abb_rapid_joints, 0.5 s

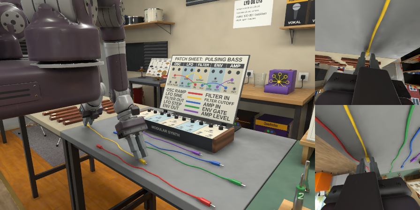R joints -37 47 59 66 -37 38 -9, 308 -106 27, -8 -53 -85, 99 -14 0, 17. L joints 4 37 84 50 -88 37 -17, 369 346 27, 7 61 -79, -99 13 2, 17. Torso joints 825. Base. Camera -130 -599 363, 71 67 -25, 68 -73 -2
T_ROB_R: MoveAbsJ [-37.2,47.1,58.7,66.2,-37.1,38.3,-9.3], vmax, fine, tool0;
T_ROB_R: g_MoveTo 17.2;
T_ROB_L: MoveAbsJ [4.1,36.7,83.5,50.3,-88.2,37.1,-17.1], vmax, fine, tool0;
T_ROB_L: g_MoveTo 16.6;
Set_torso [824.8];
Set_base [0.0,0.0,0.0];

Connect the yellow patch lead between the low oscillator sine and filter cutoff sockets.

T_ROB_R: MoveAbsJ [-37.2,49.1,58.5,64.7,-37.3,38.0,-9.0], vmax, fine, tool0;
T_ROB_L: MoveAbsJ [4.1,39.1,83.2,48.5,-88.7,37.0,-16.6], vmax, fine, tool0;
Set_base [-0.2,-0.1,0.0];
